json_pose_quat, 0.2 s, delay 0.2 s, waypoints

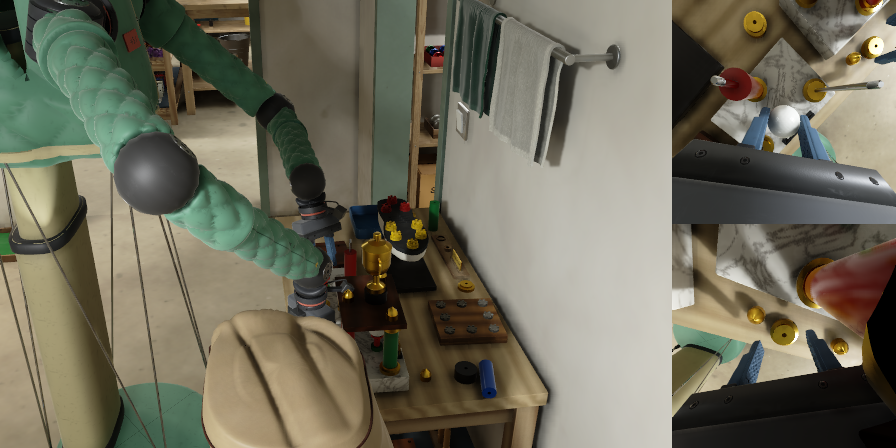R 546 -419 44, 0 0 -100, 59 -81 0, 60. L 581 -180 115, 18 -25 -95, -82 -58 0, 40. Base. Camera 549 -1619 980, 4 88 -46, 100 -4 0
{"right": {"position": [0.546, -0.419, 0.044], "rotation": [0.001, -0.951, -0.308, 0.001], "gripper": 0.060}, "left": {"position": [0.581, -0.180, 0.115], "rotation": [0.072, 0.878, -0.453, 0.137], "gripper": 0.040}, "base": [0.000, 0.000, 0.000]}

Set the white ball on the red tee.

{"right": {"position": [0.547, -0.419, 0.027]}, "left": {"position": [0.581, -0.180, 0.107], "rotation": [0.069, 0.879, -0.450, 0.141], "gripper": 0.030}}
